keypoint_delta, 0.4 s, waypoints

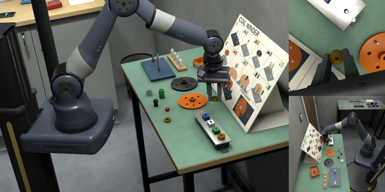R 166 908 1498, 1 100 -1, -95 1 31, 23. Base. Camera 968, -5 50 86, 99 10 0

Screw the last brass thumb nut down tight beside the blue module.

R482482482477500519520499484 B500500500
